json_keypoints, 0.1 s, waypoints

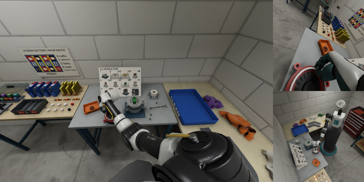R 608 -151 60, -5 -4 -100, 81 58 -7, 0, tips 15 41 123, 24 53 125, 6 52 125, -10 40 61, -21 40 55. Base. Head -37 41. Camera 61 -54 733, 60 -45 -66, -60 -80 0
{"arm": {"points": [614.2, -145.4, 179.8, 599.8, -156.4, 60.7, 616.0, -144.8, 59.3], "thumb": [14.8, 40.8, 123.4], "index": [23.9, 52.8, 124.8], "middle": [5.8, 52.4, 124.6], "ring": [-9.8, 39.8, 60.9], "little": [-21.0, 39.6, 54.9]}, "base": [0.0, 0.0, 0.000], "head": [-0.647, 0.722]}

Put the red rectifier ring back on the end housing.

{"arm": {"points": [614.4, -145.6, 180.5, 599.9, -156.7, 61.4, 616.0, -144.9, 60.1], "thumb": [22.8, 85.1, 91.7], "index": [17.3, 28.9, 110.9], "middle": [4.3, 30.0, 109.5], "ring": [-9.8, 40.4, 58.2], "little": [-20.8, 39.6, 54.1]}, "base": [-0.1, -0.2, 0.000]}
